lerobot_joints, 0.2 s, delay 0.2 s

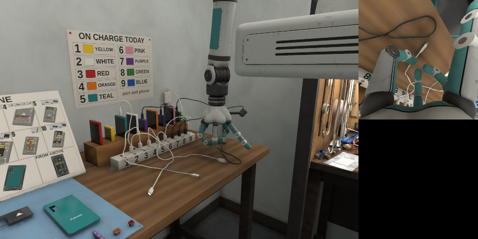R joints 22 51 121 -1 8 -105, 425 -144 61, 0 0 -100, 10 99 0, 20, tips 0 -18 132, 112 -36 130, 11 14 133, -11 14 133, -112 -36 130. Torso joints 851. Base. Camera -31 560 354, 65 -72 -23, -74 -67 -1
{"j1.pos": 21.5, "j2.pos": 51.2, "j3.pos": 121.1, "j4.pos": -0.8, "j5.pos": 7.7, "j6.pos": -104.7, "grip.pos": 13, "thumb_x.pos": 0.0, "thumb_y.pos": -18.1, "thumb_z.pos": 132.5, "index_x.pos": 112.1, "index_y.pos": -36.1, "index_z.pos": 130.0, "middle_x.pos": 10.9, "middle_y.pos": 14.2, "middle_z.pos": 132.7, "ring_x.pos": -10.7, "ring_y.pos": 14.2, "ring_z.pos": 132.6, "little_x.pos": -111.6, "little_y.pos": -36.3, "little_z.pos": 130.3, "t1.pos": 850.5, "forward.pos": 0.0, "left.pos": 0.0, "turn_left.pos": 0.0}

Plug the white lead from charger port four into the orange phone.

{"j1.pos": 21.4, "j2.pos": 58.7, "j3.pos": 117.1, "j4.pos": 3.6, "j5.pos": 4.1, "j6.pos": -113.0, "grip.pos": 13, "thumb_x.pos": 0.0, "thumb_y.pos": -18.1, "thumb_z.pos": 132.5, "index_x.pos": 113.7, "index_y.pos": -36.6, "index_z.pos": 129.2, "middle_x.pos": 11.0, "middle_y.pos": 14.2, "middle_z.pos": 132.9, "ring_x.pos": -10.7, "ring_y.pos": 13.8, "ring_z.pos": 132.6, "little_x.pos": -113.7, "little_y.pos": -37.0, "little_z.pos": 128.2, "t1.pos": 850.6, "forward.pos": 0.1, "left.pos": 0.0, "turn_left.pos": 0.0}
